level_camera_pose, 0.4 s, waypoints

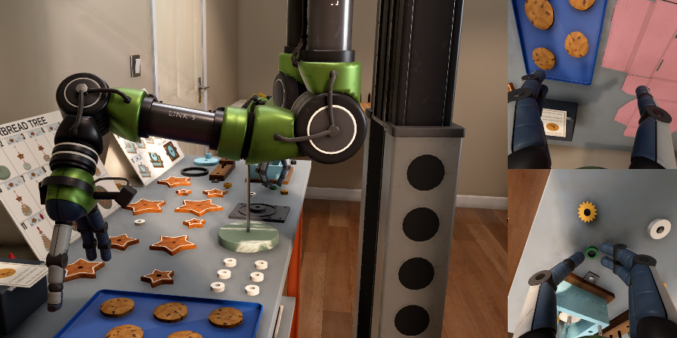R 65 429 1519, 1 100 0, -86 0 -51, 22, tips 0 -20 145, 12 19 147, -12 19 146. L -242 319 655, 0 100 0, -8 0 -100, 126, tips 0 75 145, 12 -74 147, -12 -74 147. Base. Camera 1302, 0 25 97, 100 -1 0
R516607630501600500414500449022t500500500i500500500m500500500 L440580414500600500492500400126t500500500i500500500m500500500 B500500500

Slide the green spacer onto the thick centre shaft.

R516607630501600500414500449009t500507500i500493500m500493500
